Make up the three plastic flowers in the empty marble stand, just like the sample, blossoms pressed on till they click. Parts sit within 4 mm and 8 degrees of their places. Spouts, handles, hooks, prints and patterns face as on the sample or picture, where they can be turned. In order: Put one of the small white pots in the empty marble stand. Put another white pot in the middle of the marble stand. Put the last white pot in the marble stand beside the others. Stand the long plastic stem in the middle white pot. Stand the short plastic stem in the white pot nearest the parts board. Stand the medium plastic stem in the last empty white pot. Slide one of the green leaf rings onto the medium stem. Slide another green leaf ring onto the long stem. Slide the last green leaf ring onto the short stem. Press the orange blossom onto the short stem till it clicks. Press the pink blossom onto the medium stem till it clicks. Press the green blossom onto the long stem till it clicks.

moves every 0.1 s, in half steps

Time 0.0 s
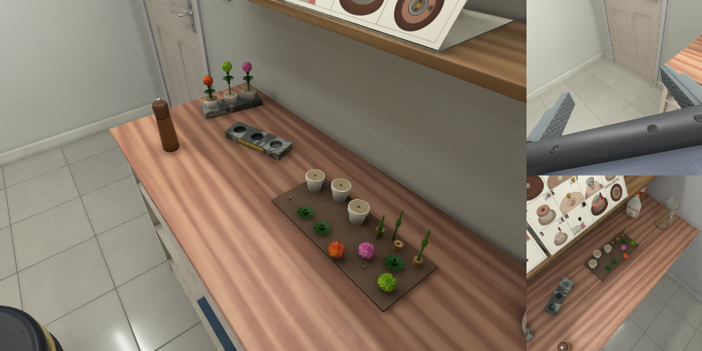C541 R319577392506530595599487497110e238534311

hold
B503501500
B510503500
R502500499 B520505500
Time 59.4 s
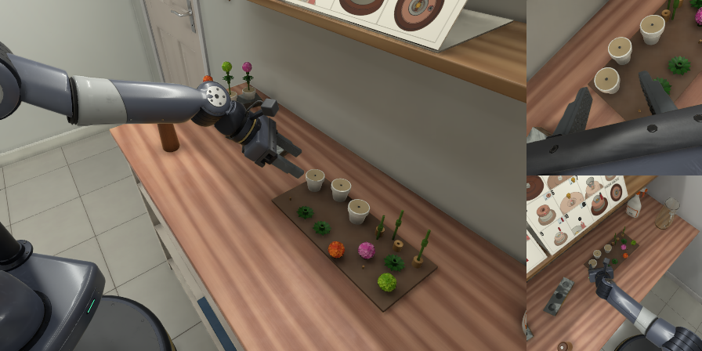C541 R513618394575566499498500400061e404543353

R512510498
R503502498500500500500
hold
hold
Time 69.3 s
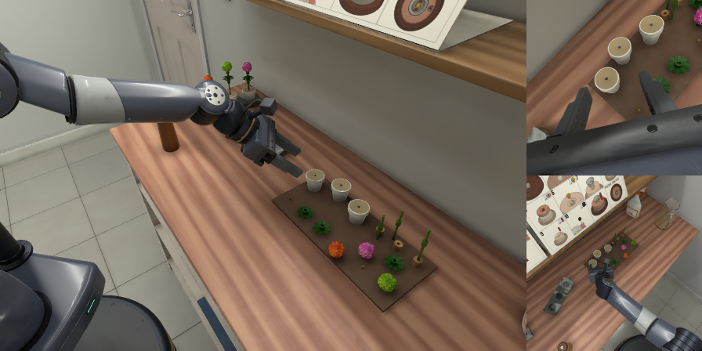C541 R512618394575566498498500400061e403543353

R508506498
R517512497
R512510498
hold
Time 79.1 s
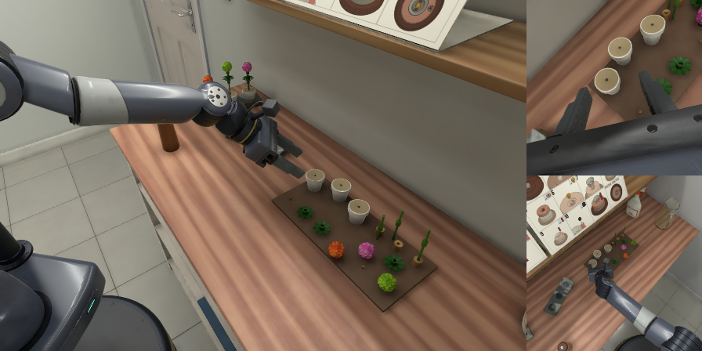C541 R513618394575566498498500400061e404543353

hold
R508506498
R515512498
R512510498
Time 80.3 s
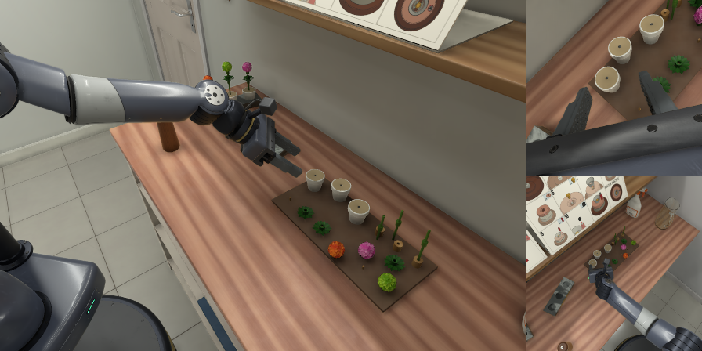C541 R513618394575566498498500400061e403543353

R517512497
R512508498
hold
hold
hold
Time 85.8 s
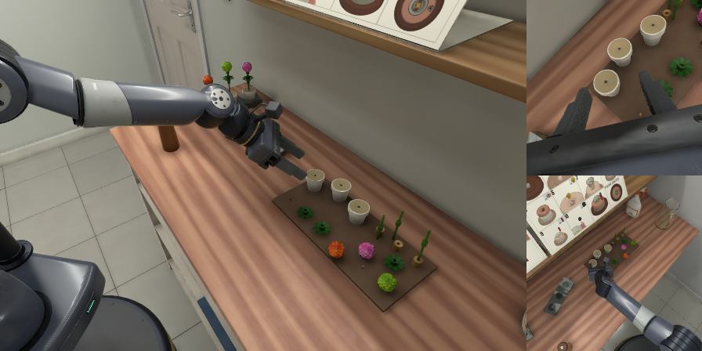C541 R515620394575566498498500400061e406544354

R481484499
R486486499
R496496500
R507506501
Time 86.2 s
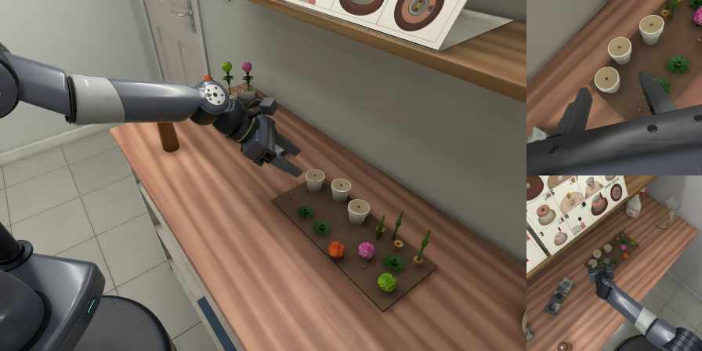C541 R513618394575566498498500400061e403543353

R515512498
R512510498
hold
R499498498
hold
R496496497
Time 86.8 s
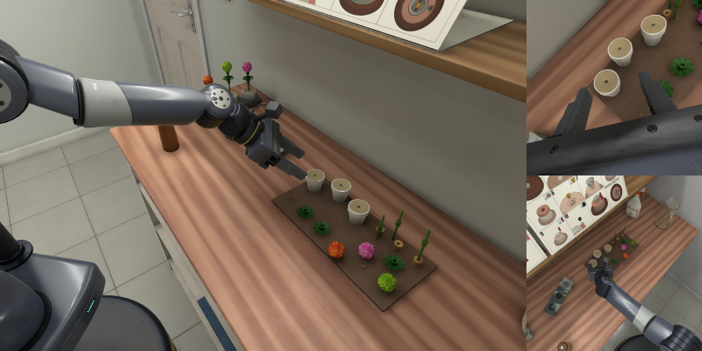C541 R515620394575566498498500400061e406544354

R490490499
R481484499
R486488499
hold
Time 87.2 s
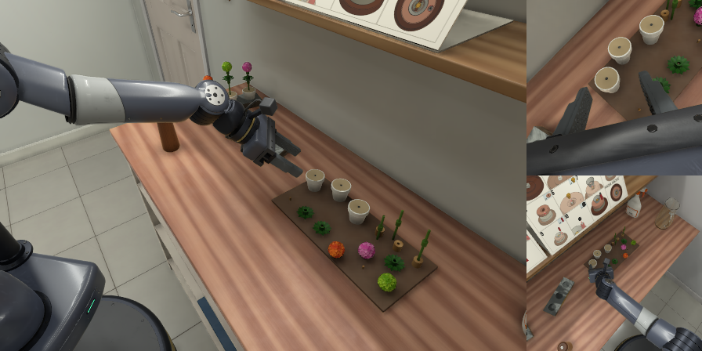C541 R512618394575566498498500400061e403543353

R508506498
R515512498
R512510498
R503502498
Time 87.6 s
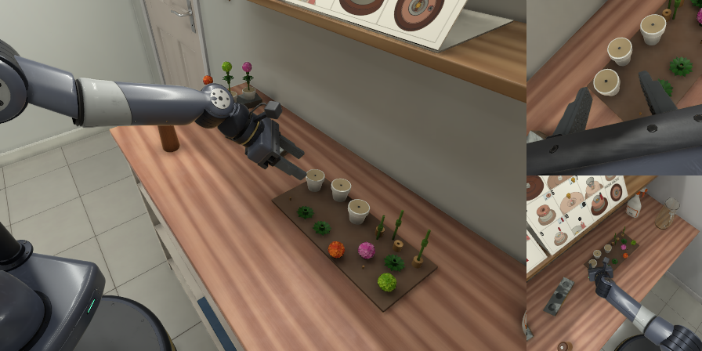C541 R515620394575566498498500400061e406544354

hold
hold
R490490499
R481484499
R484486500
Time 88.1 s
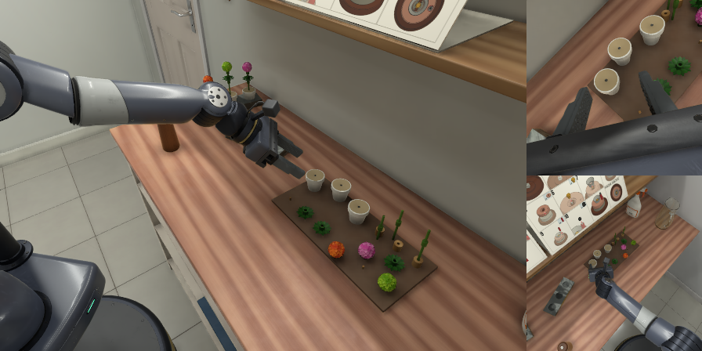C541 R513618394575566498498500400061e404543353

R496496500
R508506498
R515512498
R512510498
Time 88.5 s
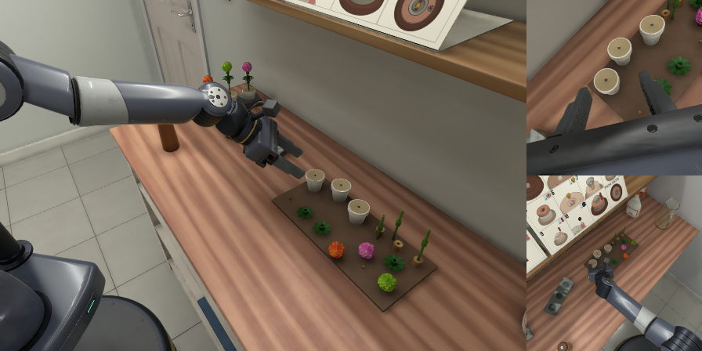C541 R514619394575566498498500400061e405544353

hold
hold
hold
R488490500
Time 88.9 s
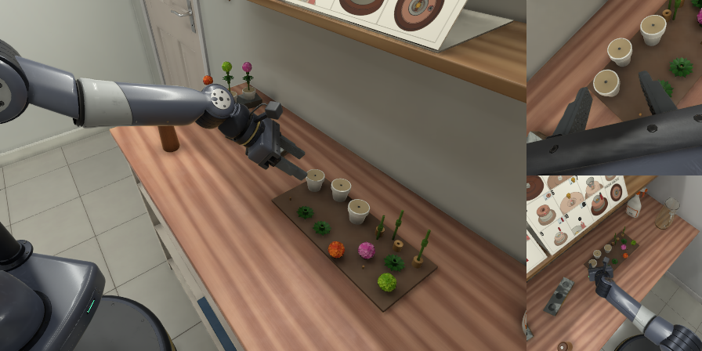C541 R515620394575566498498500400061e406544354

R481484499
R486486499
hold
R506506499
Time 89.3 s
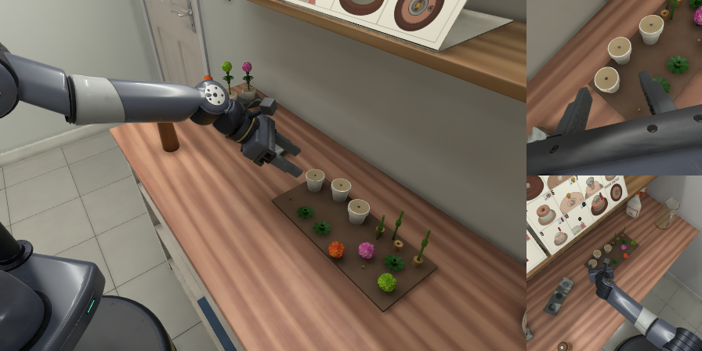C541 R513618394575566498498500400061e403543353

R515512498
R512510498
hold
hold
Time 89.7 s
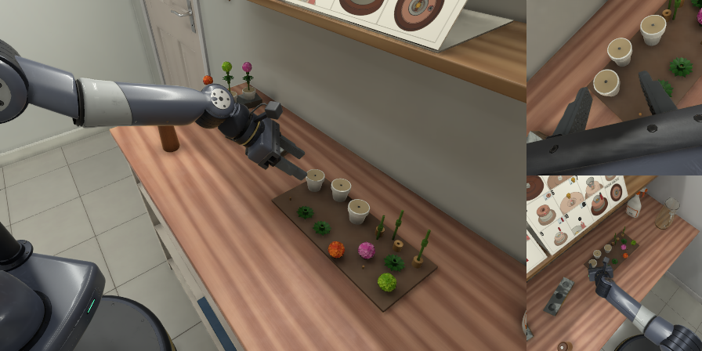C541 R515620394575566498498500400061e406544354

R490490499
R481484499
R484486500
R496496500
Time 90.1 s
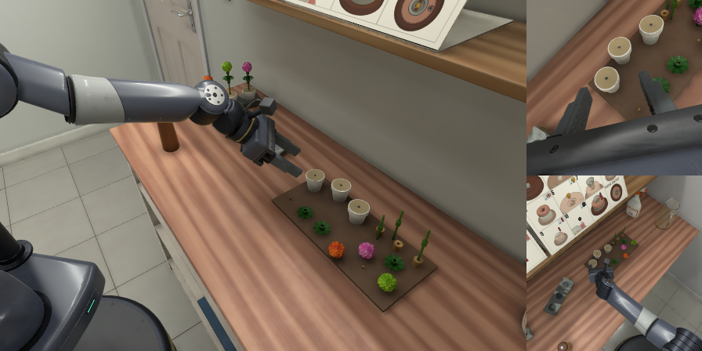C541 R512618394575566498498500400061e403543353

R509506500
R517512497
R512510498
hold
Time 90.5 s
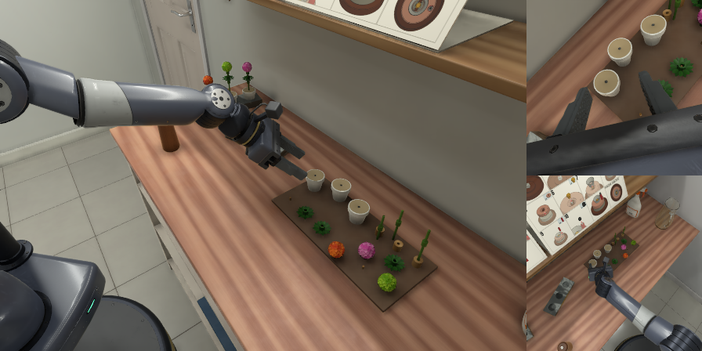C541 R515620394575566498498500400061e406544354

hold
hold
R488490500
R481484499
R486486499
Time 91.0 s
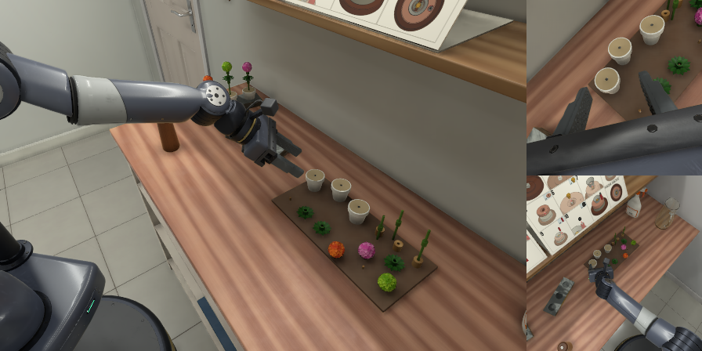C541 R513618394575566498498500400061e404543353

hold
R506506499
R515512498
R512510498
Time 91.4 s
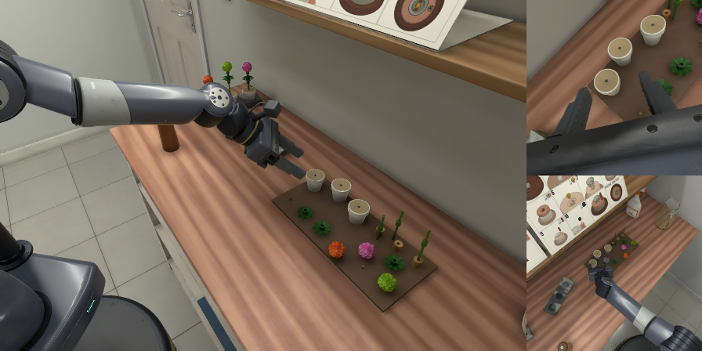C541 R514619394575566498498500400061e405544354

R503502498
hold
hold
R490490499
R481484499
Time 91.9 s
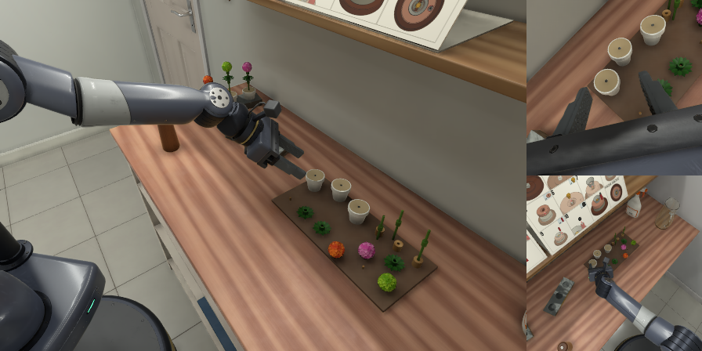C541 R514619394575566498498500400061e405544353

R484486500
R495496498
R508506498
R517514497
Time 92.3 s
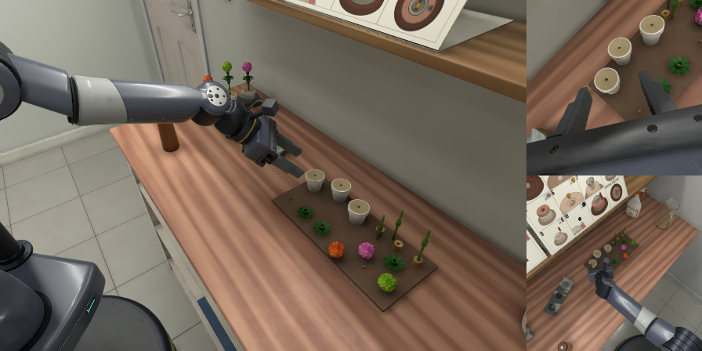C541 R514619394575566498498500400061e404543353

hold
R503502498
hold
hold
R488490500
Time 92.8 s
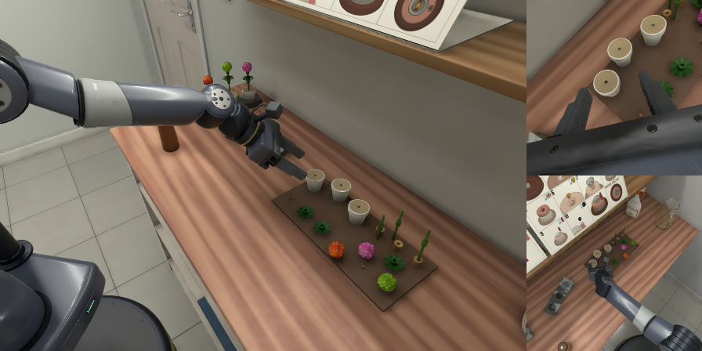C541 R515620394575566498498500400061e406544354

R481484499
R484486500
R495496498
R508506498
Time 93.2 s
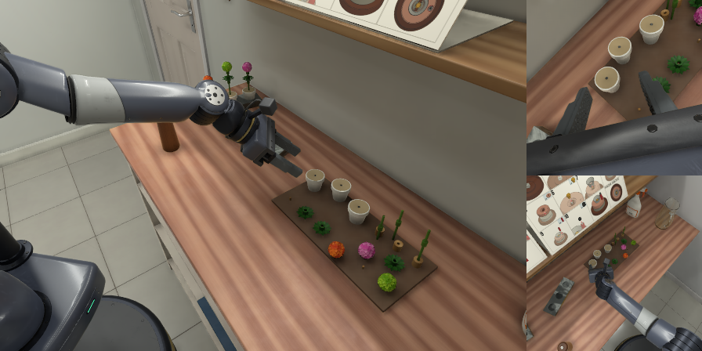C541 R513618394575566498498500400061e403543353

R517512497
R512510498
hold
hold
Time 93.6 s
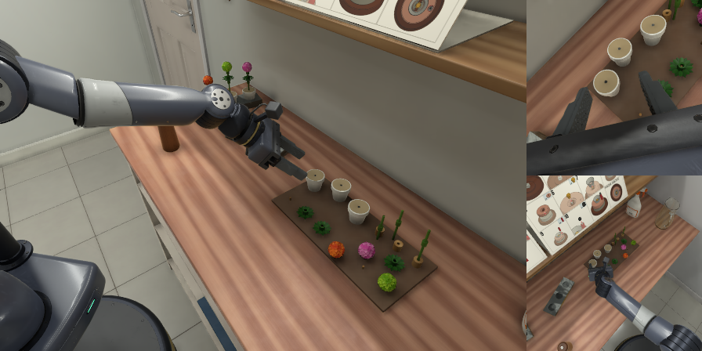C541 R515620394575566498498500400061e406544354

R488490500
R481484499
R484486500
R496496500
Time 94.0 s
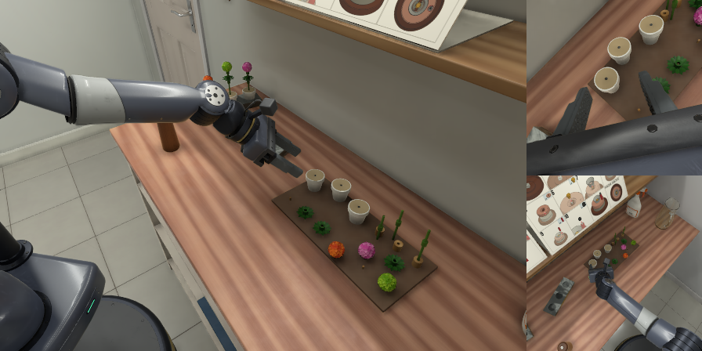C541 R512618394575566498498500400061e403543353

R509506500
R517512497
R511510499
R502502499502500499500
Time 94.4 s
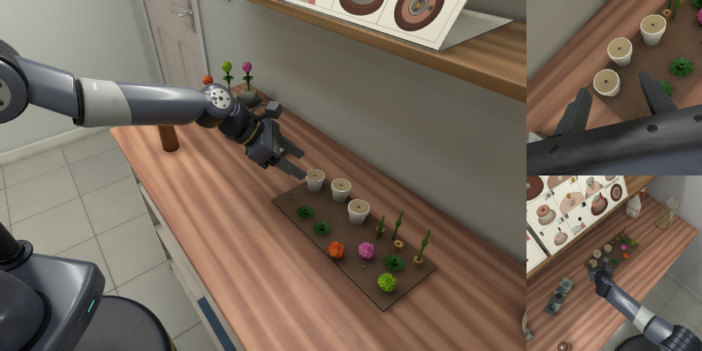C541 R515620394575566498498500400061e406544354

hold
hold
R489490497
R481482499
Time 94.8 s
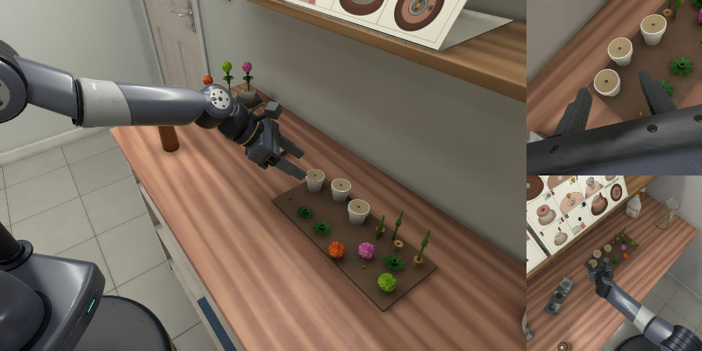C541 R514619394575566499498500400061e405543353

R486486499
hold
R508506498
R517512497
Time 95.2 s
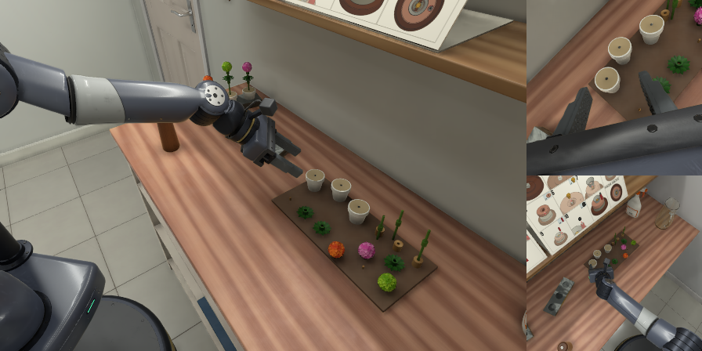C541 R513618394576566499498501400061e404543353

R512510498
hold
R499498498
hold
R497498499
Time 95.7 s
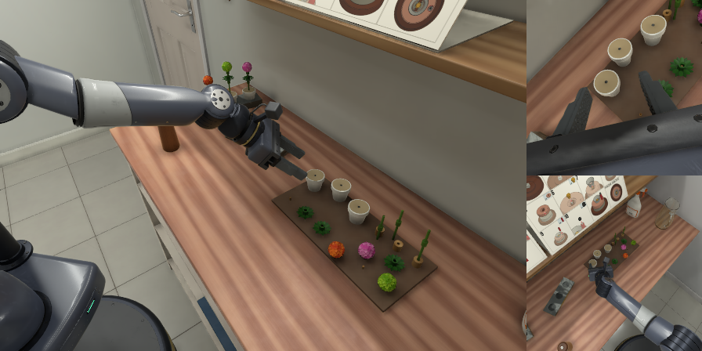C541 R515620394575566499498501400061e406544353

R488490500
R481484499
R486486499
R496496500
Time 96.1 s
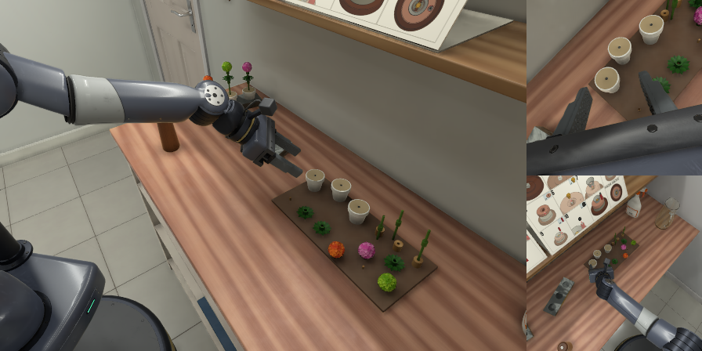C541 R513618394576566499498501400061e403542353

R509508500
R515512498
R512510498
hold
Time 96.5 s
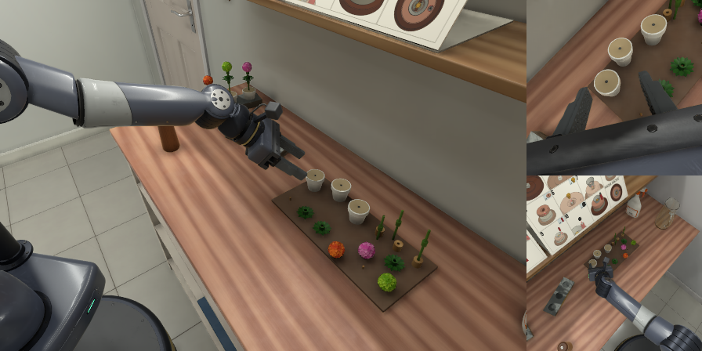C541 R515620394575566499498501400061e406544354

hold
hold
R487490498
R481482499498500501500
R486484499
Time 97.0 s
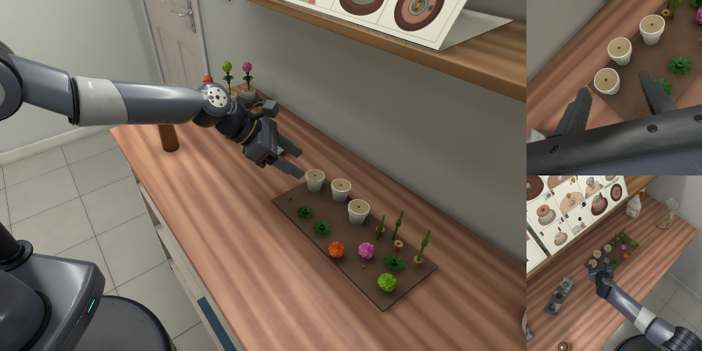C541 R513618394575566498498500400061e404543353

R495496498
R506508499
R515512498
R512510498
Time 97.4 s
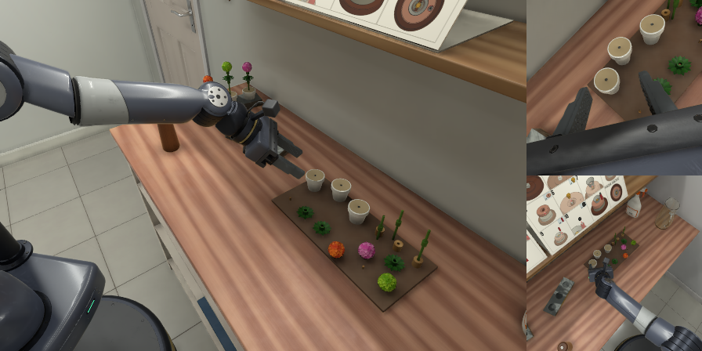C541 R514619394575566498498500400061e405544353

hold
hold
R490488499
R481482499
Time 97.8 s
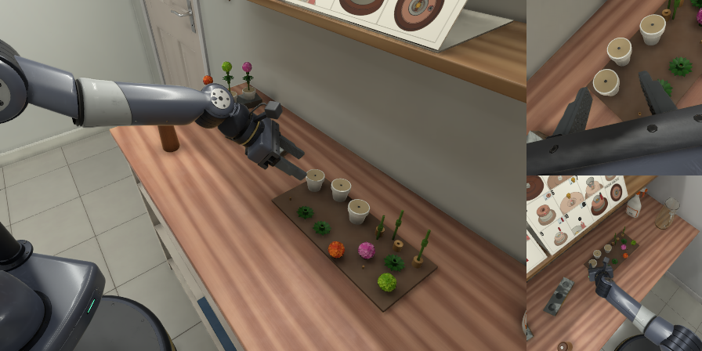C541 R515620394575566498498500400061e405544353

R484486500
R496496500
R509506500
R515512498
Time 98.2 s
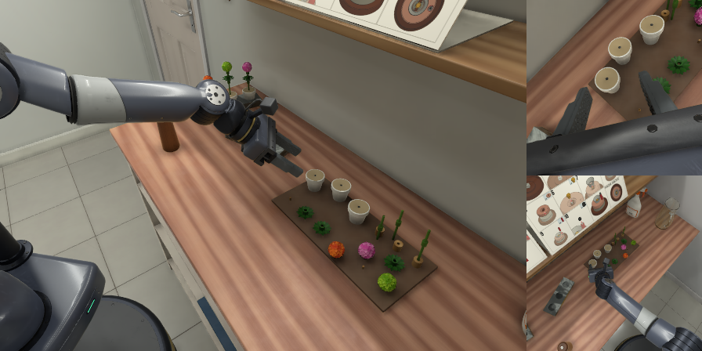C541 R513618394575566498498500400061e404543353

R510510497
R503502498
hold
R499498498
R496496497
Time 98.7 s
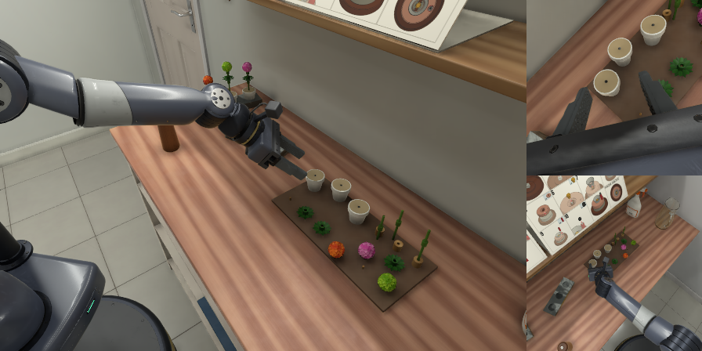C541 R515620394575566498498500400061e406544354

R490490499
R481484499
R486488499
hold
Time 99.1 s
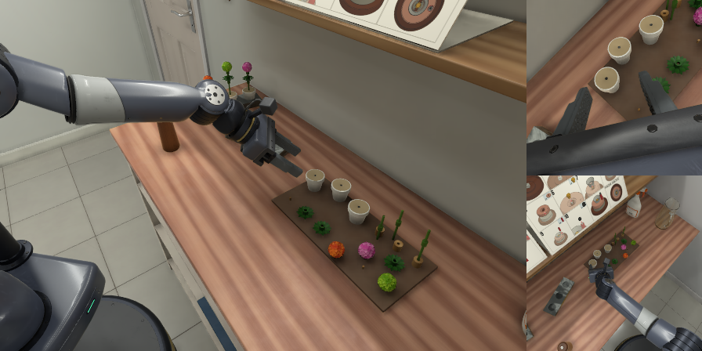C541 R512617394575566498498500400061e403543353

R509508500
R515514498
R512510498
R503500498501500497500
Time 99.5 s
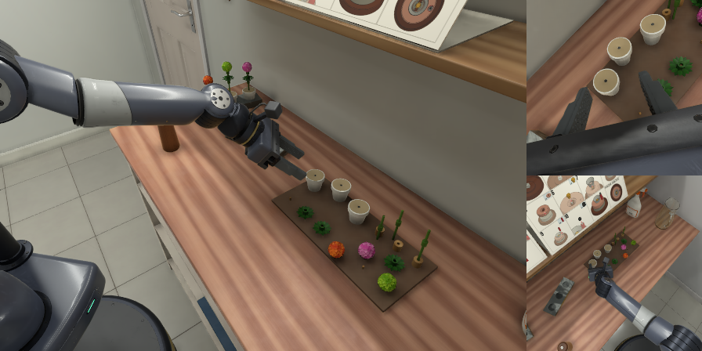C541 R515620394575566498498500400061e406544354

R499498498
hold
R497498499
R488490500
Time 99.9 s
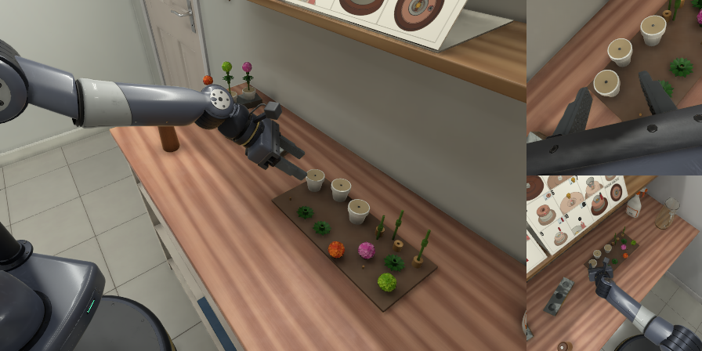C541 R515620394576565498498500400061e406544354

R481484499
R486486499
R497496499501500502500
R508506498
